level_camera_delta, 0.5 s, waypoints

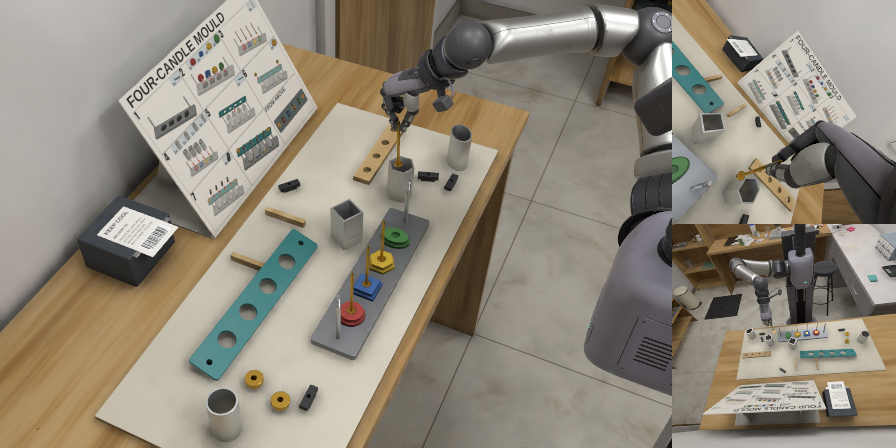R 104 849 1048, 0 100 0, -90 0 44, 0, tips 14 30 105, 14 44 106, 6 37 60, -8 34 53. Base. Camera 1063, 0 72 69, 100 0 0

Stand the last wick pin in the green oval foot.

R494564418499500500500t501504499i501500500m500500500r500500500 B500500500
